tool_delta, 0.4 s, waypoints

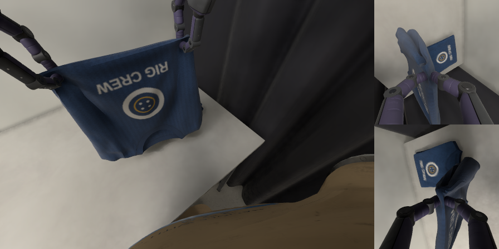R -14 154 353, -25 88 41, 38 48 -79, 1, tips 0 0 144, 0 18 145. L -236 156 245, 2 86 51, -39 -47 79, 2, tips 0 -3 142, 0 -21 145. Base. Head -23 53. Camera 567, 0 80 60, 100 0 0

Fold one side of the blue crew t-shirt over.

R470514493500498505499t500526481i500462477 L529497491502500505498t500478484i500540478 B500500500
